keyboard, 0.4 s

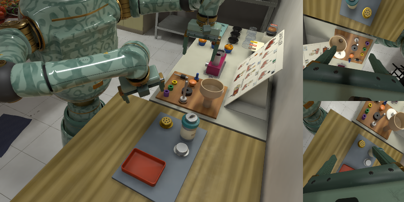R -1 462 562, 15 88 45, 93 -28 23, 110. L 202 412 752, 0 100 0, -92 0 39, 100. Base. Camera 692, 3 66 75, 100 -5 0

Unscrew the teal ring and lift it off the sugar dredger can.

R> d44 f47 s11 i19 e21 L> a7 f32 s51 e47
